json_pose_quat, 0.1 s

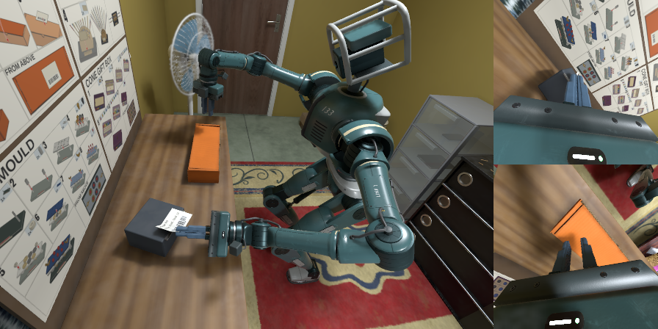R 538 -113 145, 1 1 -100, -87 50 -1, 20. L 571 422 91, 100 1 7, -4 -72 69, 0. Base. Camera 485 792 634, -12 -76 -64, -99 6 11
{"right": {"position": [0.538, -0.113, 0.145], "rotation": [0.009, -0.500, 0.866, 0.002], "gripper": 0.020}, "left": {"position": [0.571, 0.422, 0.091], "rotation": [0.270, 0.631, 0.259, 0.679], "gripper": 0.000}, "base": [0.000, 0.000, 0.000]}

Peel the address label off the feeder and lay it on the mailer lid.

{"left": {"position": [0.566, 0.423, 0.096], "rotation": [0.248, 0.633, 0.239, 0.693]}}
